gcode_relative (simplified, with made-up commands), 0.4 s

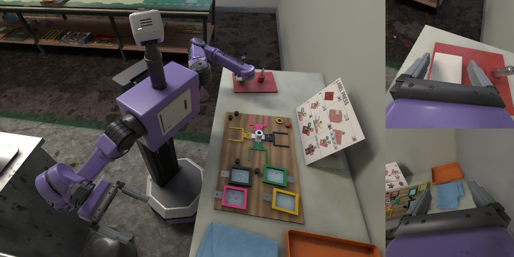R 400 -413 431, 87 34 -36, 37 -93 3, 94. L 75 670 85, -49 63 -60, 79 61 0, 92. Base. Camera 645 -428 986, -45 45 -77, 76 65 -5

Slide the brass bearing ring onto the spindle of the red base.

T2 G91 G1 X63.0 Y-15.8 Z18.4 A-0.9 B-0.6 C-14.4 S91.9
